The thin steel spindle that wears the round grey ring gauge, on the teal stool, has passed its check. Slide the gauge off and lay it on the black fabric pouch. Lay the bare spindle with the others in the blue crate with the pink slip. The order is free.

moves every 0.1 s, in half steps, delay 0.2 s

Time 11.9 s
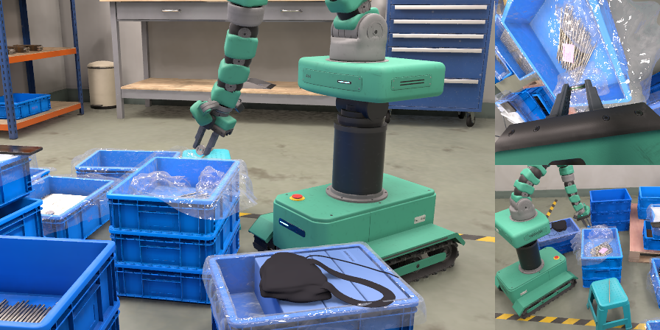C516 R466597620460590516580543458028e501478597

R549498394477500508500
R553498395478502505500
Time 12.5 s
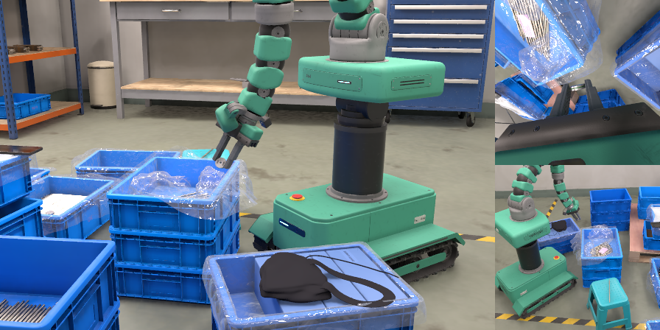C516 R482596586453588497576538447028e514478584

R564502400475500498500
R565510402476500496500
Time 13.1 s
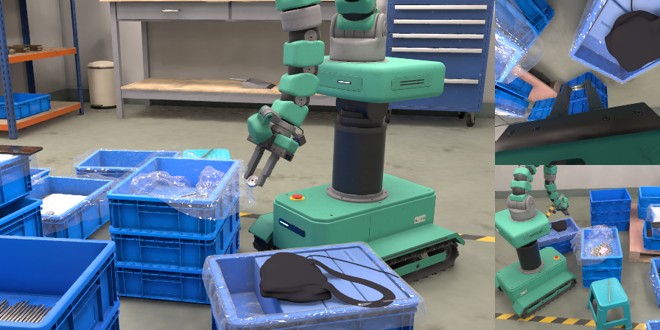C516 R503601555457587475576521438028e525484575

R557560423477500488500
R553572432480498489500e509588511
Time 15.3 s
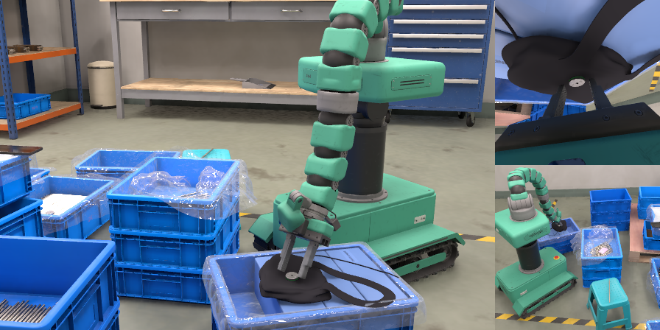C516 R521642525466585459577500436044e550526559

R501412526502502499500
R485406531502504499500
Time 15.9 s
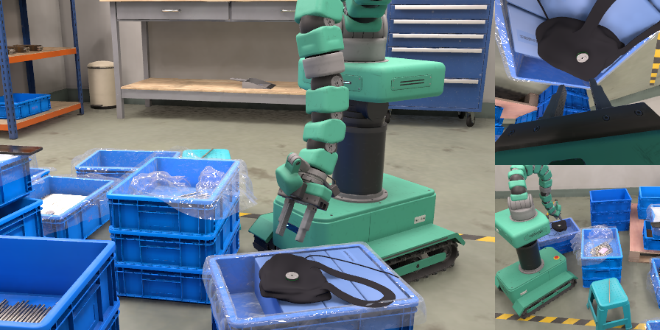C516 R518617534464585461573500432044e530501574

R440432571504536498500e442444566
R438448581503538497497
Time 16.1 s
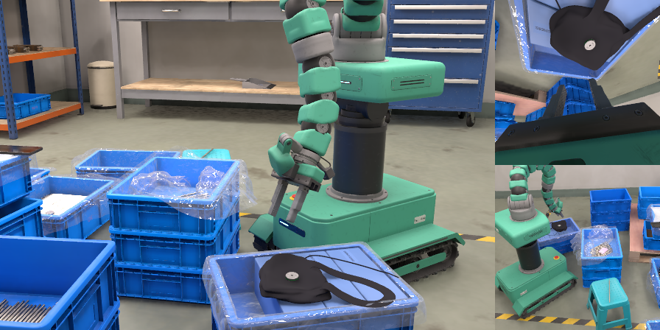C516 R513608540460585465567500425044e524493580

R432460588501538497500
R433472594503538497500
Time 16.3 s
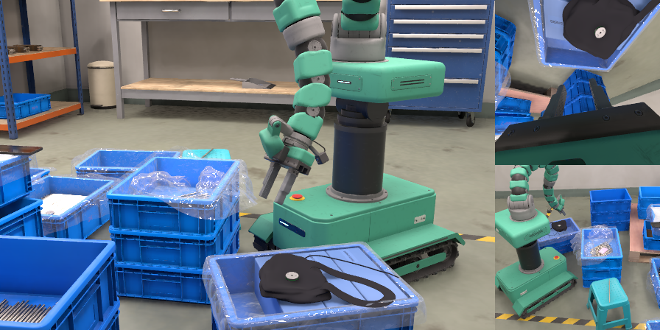C516 R507602547457586471556500417044e518489588

R437484597504538498500e451488562
R433490599502540499500
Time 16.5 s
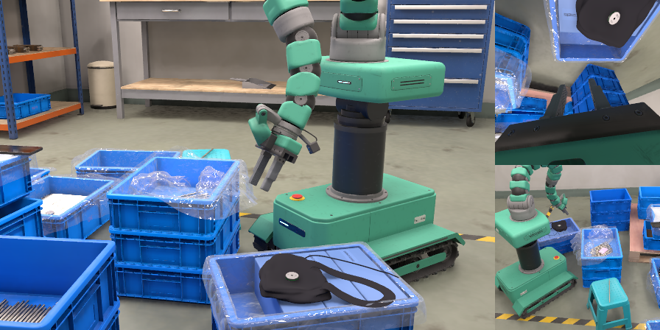C516 R499598557455586476544499410041e511487596

R435494602502540499500e454496558
R439496603504540498497
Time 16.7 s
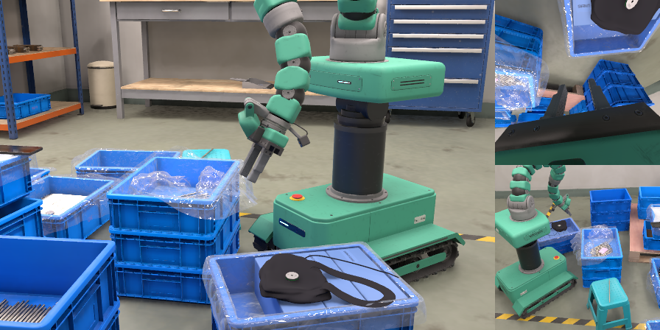C516 R492596567452586483532499405041e506486603

R441498602504538498500
R444498604501538497500
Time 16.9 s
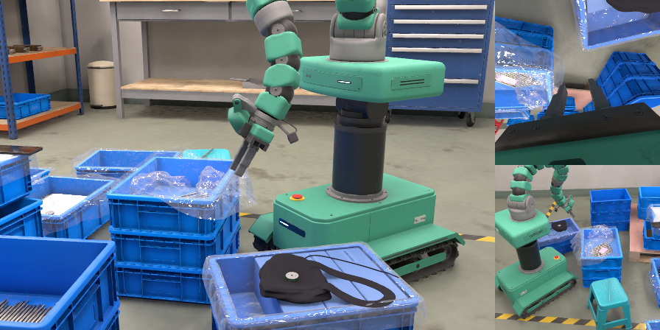C516 R486596578451587490518499402038e501486610

R447498605501540497500e460492558
R450498606502540499497e465494558
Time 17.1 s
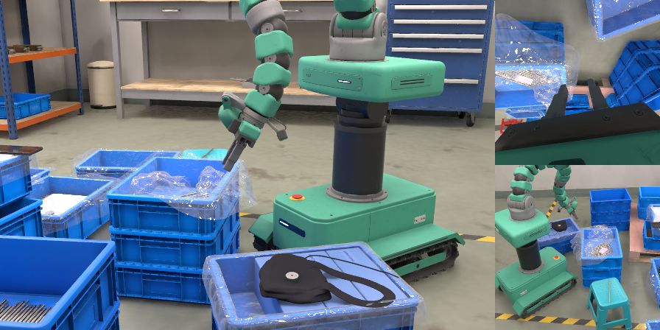C516 R479596588451587498504499400038e497486618

R452498607504538498500e471500566
R455498600501538497500
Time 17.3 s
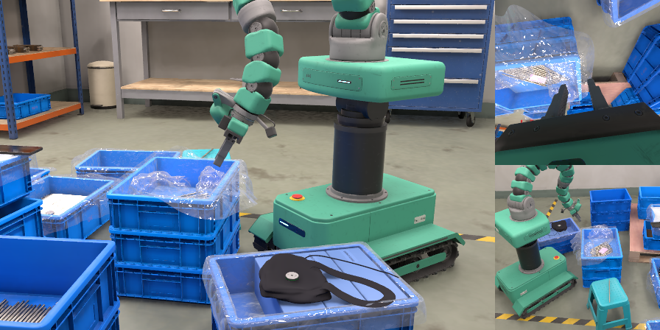C516 R474596600452588504489499401035e493485625

R459498602501538497500
R463498611501538497500e471488557
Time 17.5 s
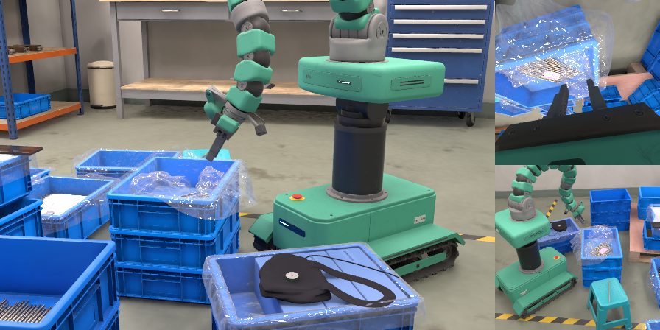C516 R469596611454588511476500403035e490485633

R465498611501538497500
R465498611500538500497
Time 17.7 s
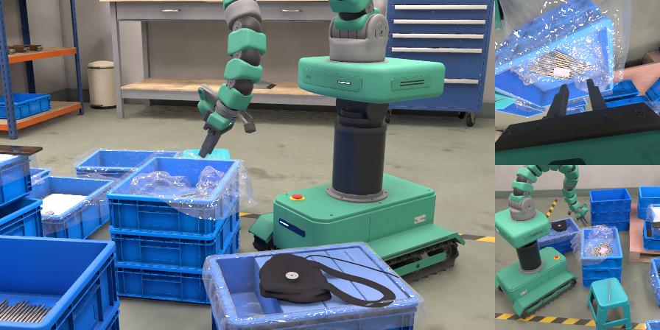C516 R465596623457588517462500407035e487484641

R469496611500538500500
R474498611499538498500e477488556
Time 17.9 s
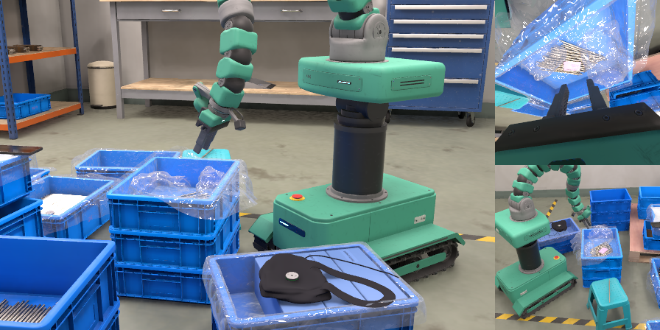C516 R461597635460589523450500414035e485484648

R475498610499538498500
R477498609499538498500
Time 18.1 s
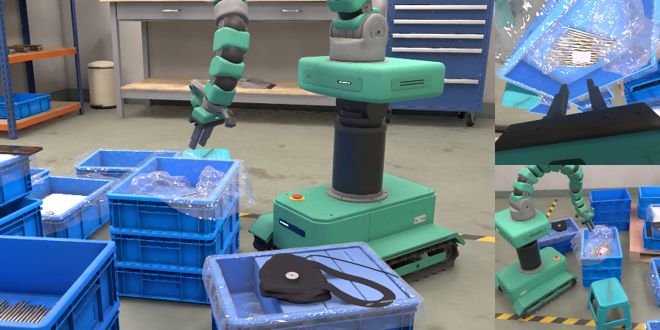C516 R457596647464589528438500422032e483483656

R483496611499538498500
R485496612500538500500
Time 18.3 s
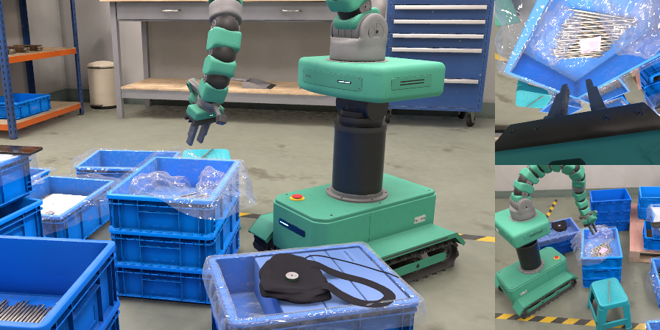C516 R455597659469590532428500431032e481482663

R487496611500538500500
R491498610499538498500e487494554
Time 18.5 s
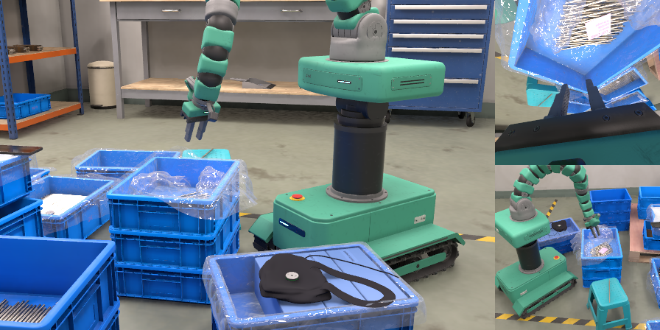C516 R453597671475590536418500442032e481482671

R491498612499538498500
R496500612500536500500
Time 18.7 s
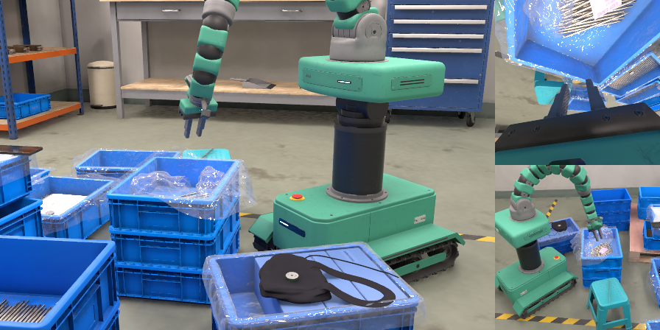C516 R452597683480590538411500454032e480481677

R500506612500538500500
R500512610500538500500
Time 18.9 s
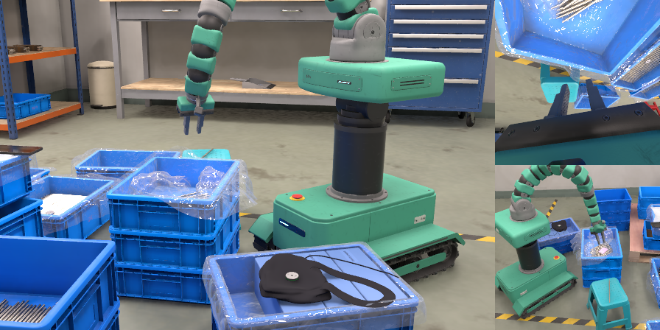C516 R451597695486591540406500467032e480482684

R503518608500536500500
R508520609500536500500
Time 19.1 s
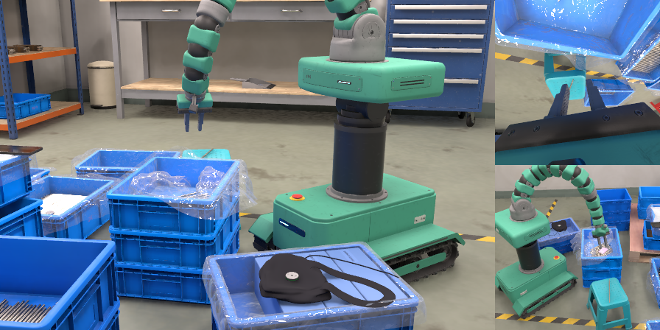C516 R451598707492591541402500481032e479483689

R510526608500536500500
R512532604500534500500
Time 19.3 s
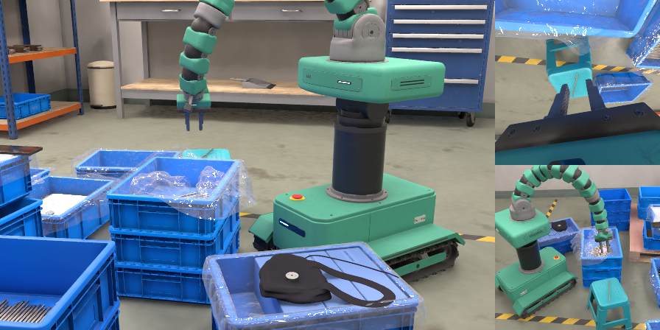C516 R451600719498591541400500495032e478486694

R510536603501530502500
R512542600503524501500
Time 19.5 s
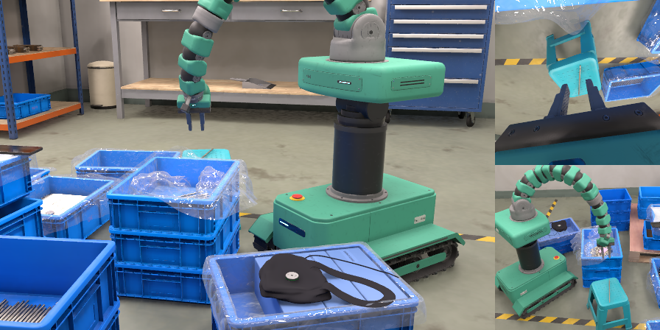C516 R452603730504592540400501508032e476490699

R513540591503514501500
R513536577502508499500
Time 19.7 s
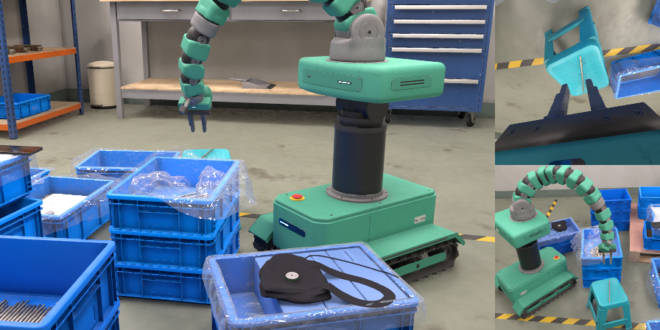C516 R453608741508592539402500519032e473495704

R508524556
R508516532
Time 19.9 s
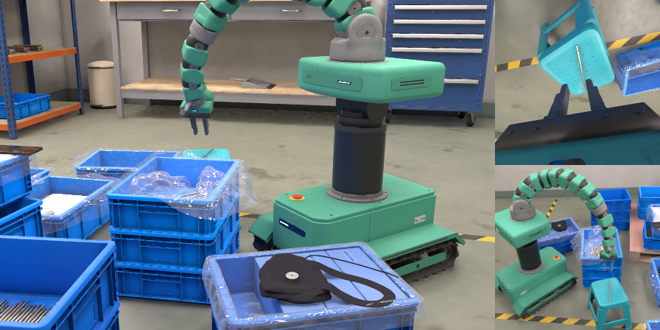C516 R454612750510592539403500523032e472500709

R504506514501500502500
hold
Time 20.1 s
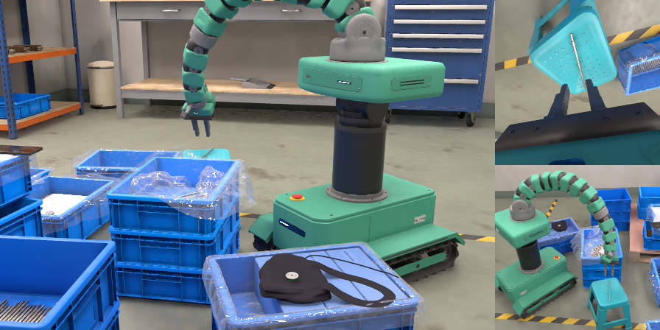C516 R455615755510592539403501525032e472502712

hold
hold
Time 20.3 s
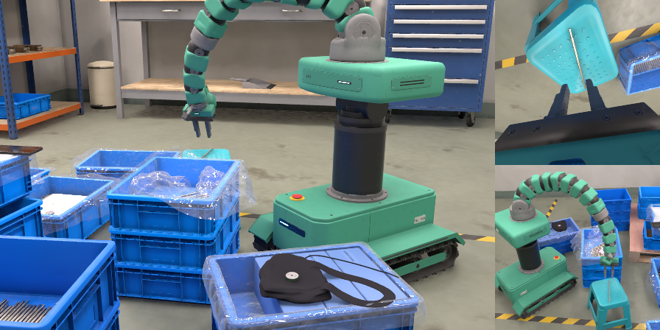C516 R455615757510592539403500525032e472503712

R498518510498498501500
R498542519496498502500
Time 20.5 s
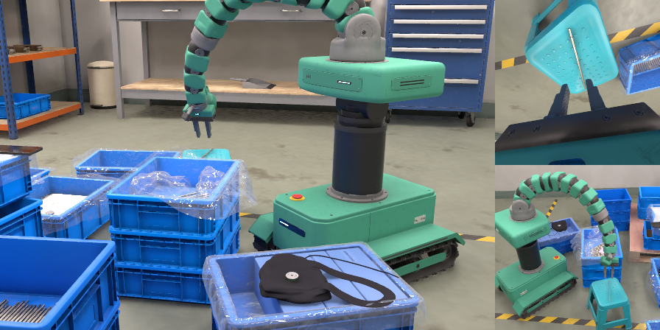C516 R455615756510592539403500525032e472503712

R499560527494500501500
R500568529495500502500
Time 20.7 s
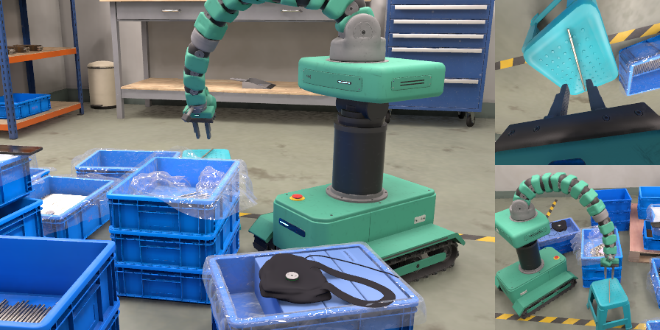C516 R455620758509592538403500524032e471506714

R503564525496500502500
R506552519498500501500
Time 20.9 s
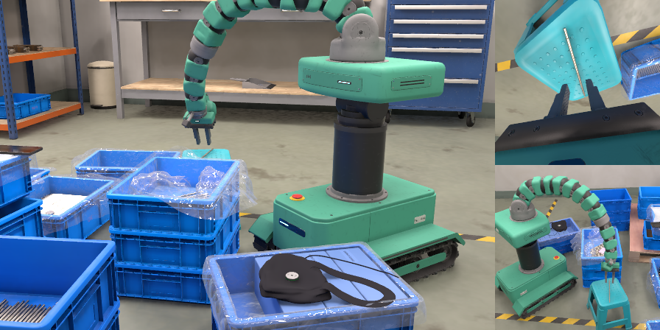C516 R454627761509593535403500524032e470513717

R504534514
R501520508
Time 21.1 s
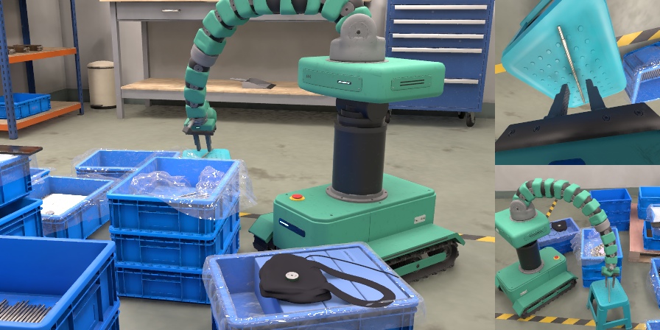C516 R455633763510593535403501524032e470519719

R502510504
hold
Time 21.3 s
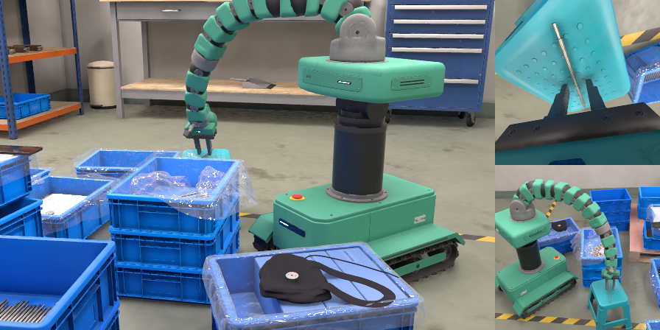C516 R455635764509593535403500524032e471522720

hold
R504502500500500500468
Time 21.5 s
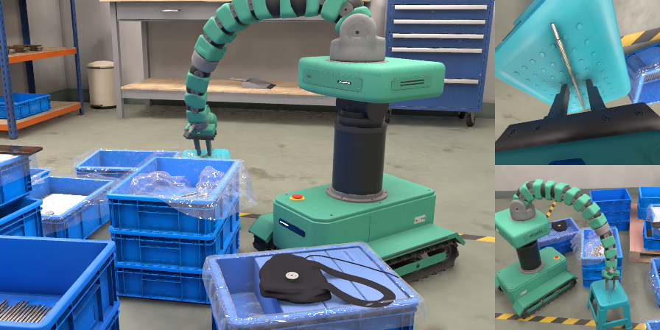C516 R455636764509593535403500524032e471522720

hold
hold
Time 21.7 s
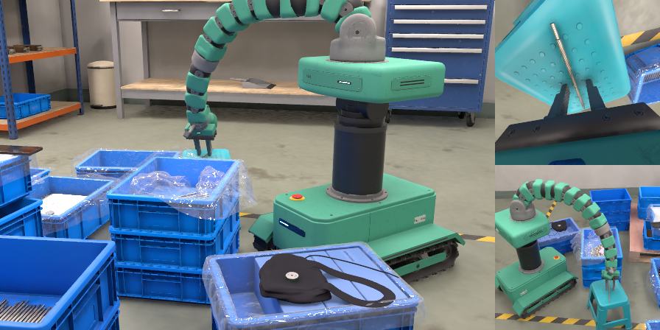C516 R455636764508593535403500524032e471522720

hold
hold
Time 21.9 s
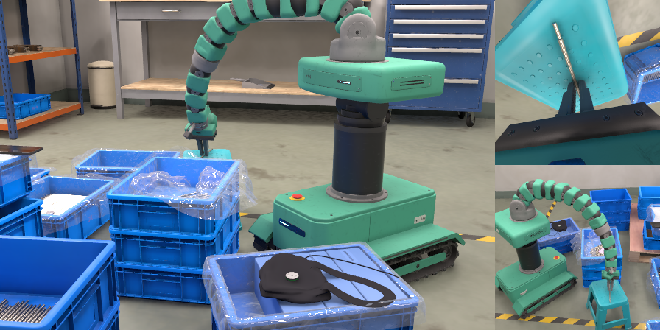C516 R455636764508593535403500524005e471522720

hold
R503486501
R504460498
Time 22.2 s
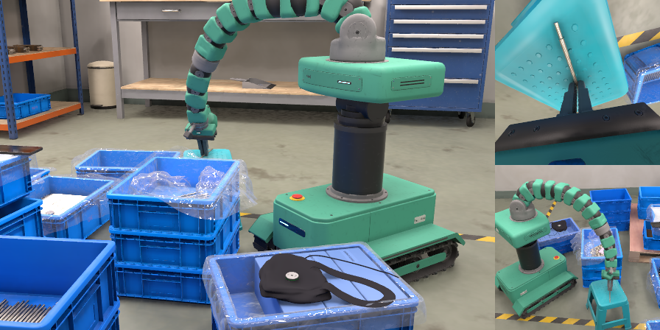C516 R455636764508593535403499524005e471522720

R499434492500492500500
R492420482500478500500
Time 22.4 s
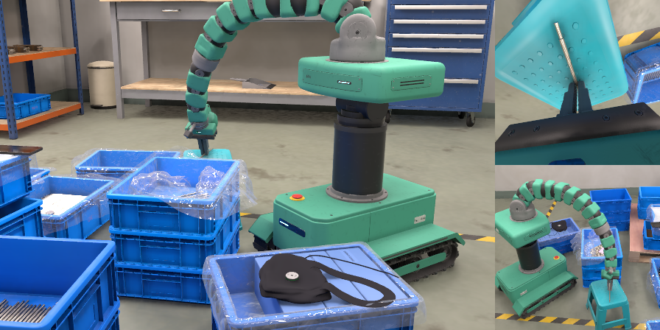C516 R455632764508593535403500524005e471518720

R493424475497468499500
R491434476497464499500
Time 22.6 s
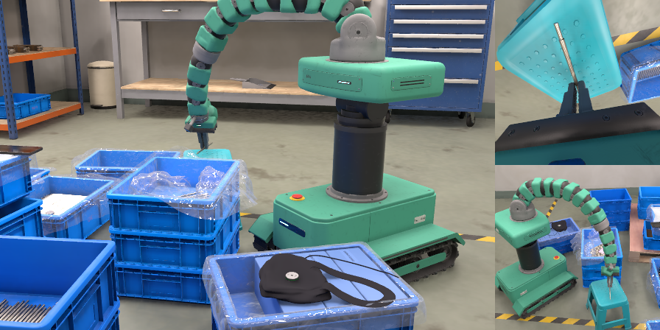C516 R455624763505593536401499517007e473510720

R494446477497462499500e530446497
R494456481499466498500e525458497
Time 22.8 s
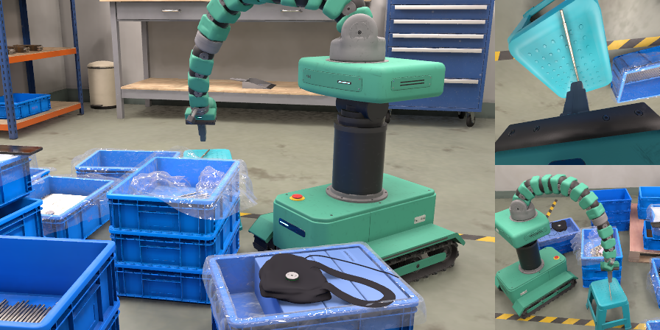C516 R454617760501593536400499503000e475502719

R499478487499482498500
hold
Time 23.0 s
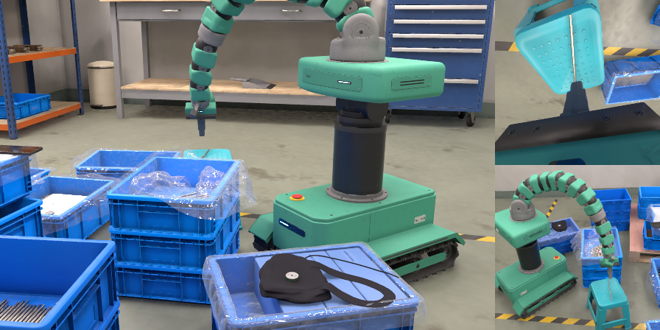C516 R453613758496593536400500490000e478497719

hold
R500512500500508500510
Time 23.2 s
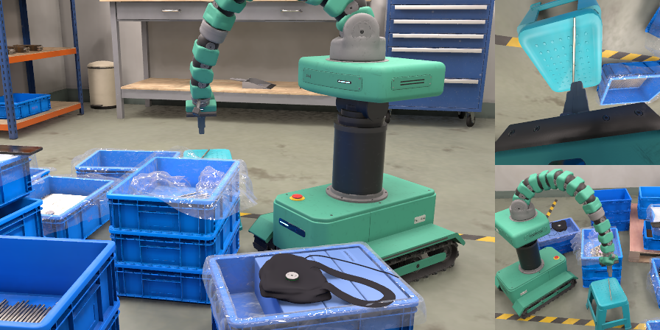C516 R453612757496593536401500488000e478496719

R502528499500516500522
R504542500500522500500
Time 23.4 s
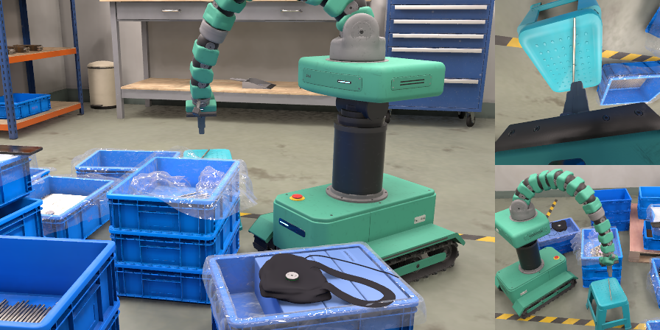C516 R453613757496593536400500490000e478497719

R505550502500524500509
R503558507500524500500
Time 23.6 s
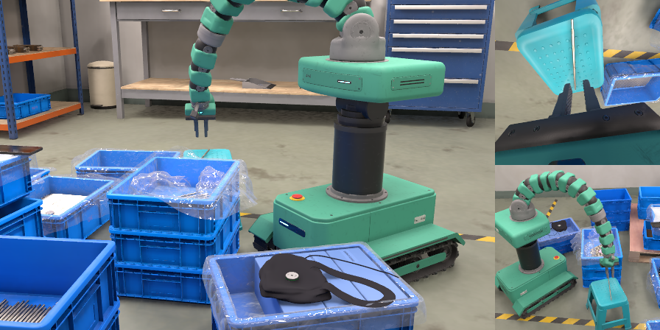C516 R453618757499594535400500498022e475502718

R501562513500520500500
R504560514
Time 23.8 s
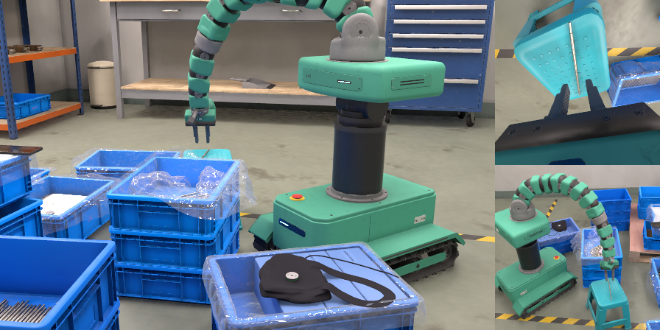C516 R453624758503594535400500507031e472508717

R501546517501504502500
R502532514
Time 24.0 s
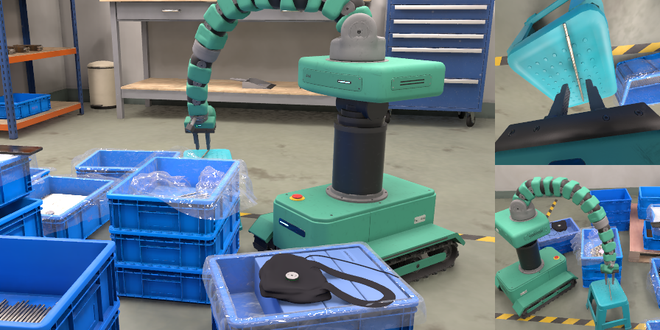C516 R454631759505594534401501512031e471515718

R500518509
R499506503
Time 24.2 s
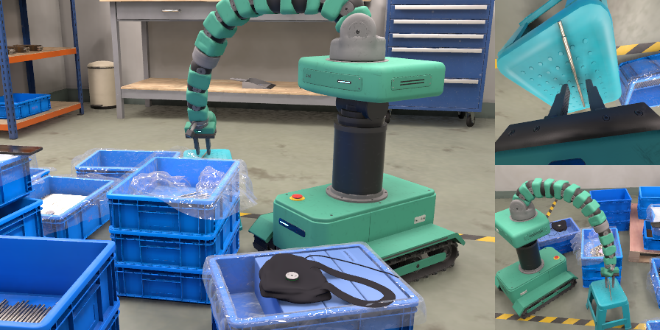C516 R454635761505594534401501513031e471520719

hold
R501502502
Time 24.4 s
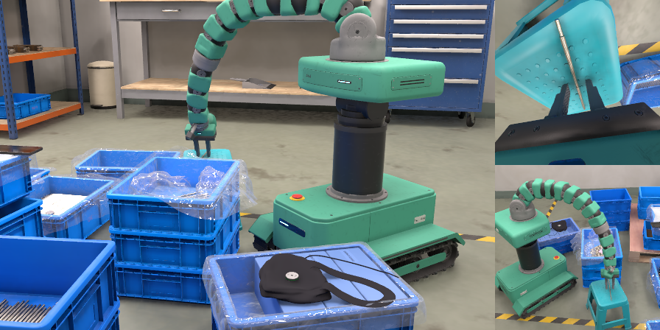C516 R454636761504594534401500513031e471520719

hold
R501502502500500500469
hold
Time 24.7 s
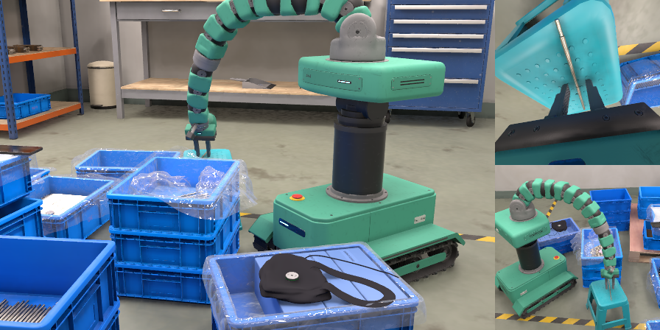C516 R454636761504594534401500512031e471520719

hold
hold
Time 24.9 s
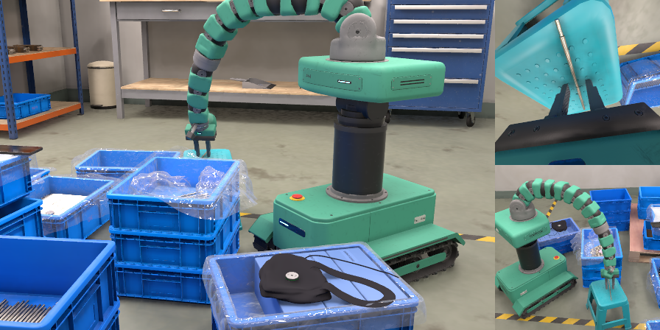C516 R453636761504594534401499512010e471520719

R504498500
R504474500
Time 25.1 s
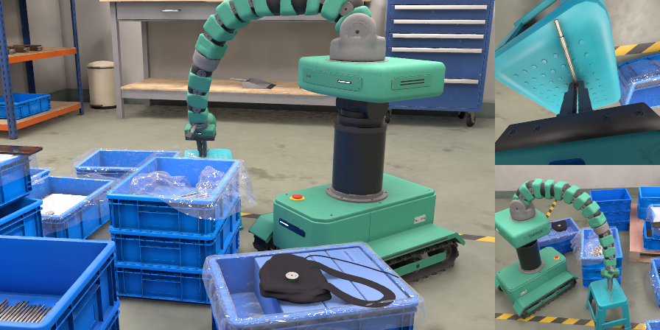C516 R453636761504594534401500512005e471520719

R501446497502496499500
R494424487502484499500
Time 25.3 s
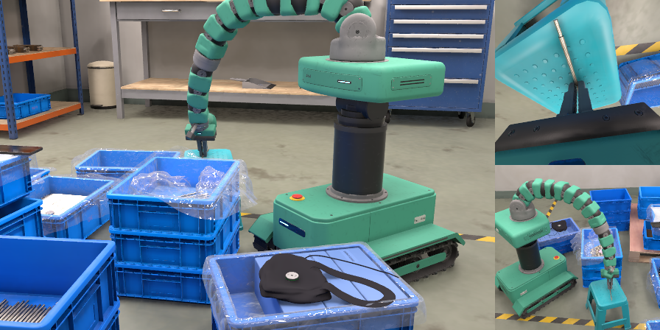C516 R454634761504594534401500513005e472518719

R493420479499472498500
R491426476497464499500
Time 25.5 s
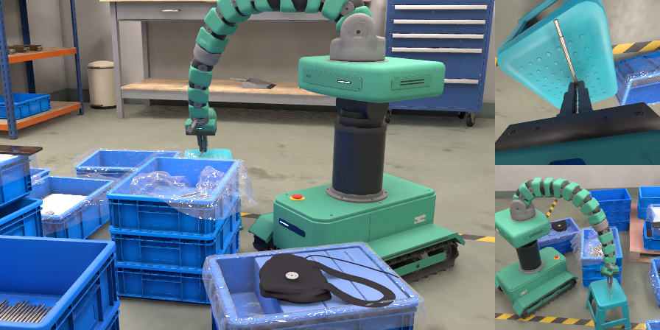C516 R454627760502593536400500507005e473511718

R492440473497462499500e531442497
R490448474498462501500e537450499
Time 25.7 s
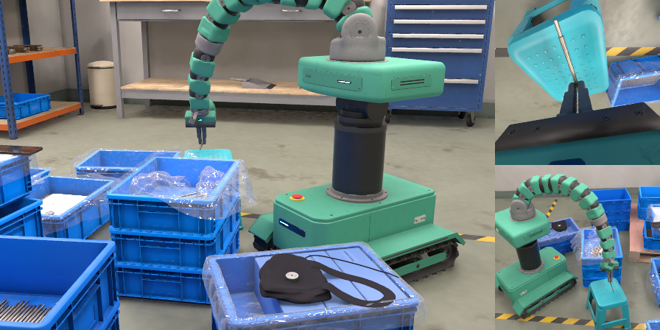C516 R453619757498593535400500494005e475503718

R494452472500460500500
R490452469500460500500
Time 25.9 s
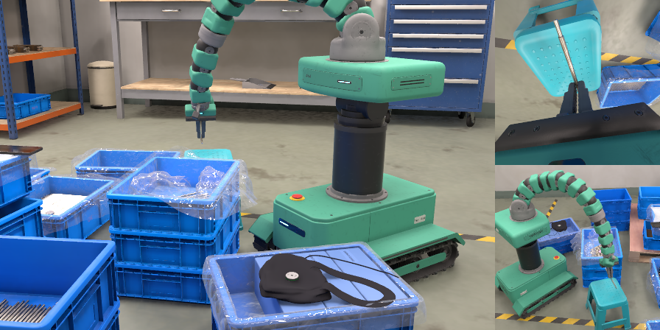C516 R452614755493594535402500481005e479497718

R489456466498460501500
R489460461498460501500
